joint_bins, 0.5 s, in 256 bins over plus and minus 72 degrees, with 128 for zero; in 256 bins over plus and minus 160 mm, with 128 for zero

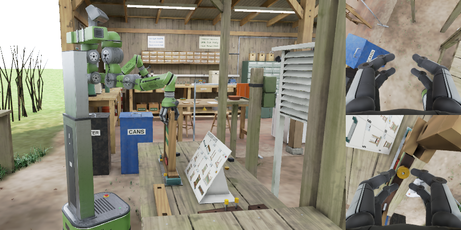R joints 75 5 72 24 135 126 -117, 209 -676 1031, 0 0 -100, -100 4 0, 32, tips 18 -24 147, 18 24 147, -18 20 146, -18 -20 145. L joints 5 5 71 52 139 114 -146, 670 265 1208, 56 12 -82, -14 -96 -23, 37, tips 18 27 147, 18 -26 146, -18 -26 146, -18 26 146. Torso joints 840. Base. Camera -765 -1966 1364, 60 78 -18, 79 -61 1

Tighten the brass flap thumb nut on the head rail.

129 127 131 125 129 127 109 62 128 130 128 128 126 128 128 127 128 128 128 128 128 128 128 128 128 128 128 74 128 128 128 128 128 128 128 128 128 128 128 128 128 128 128 128
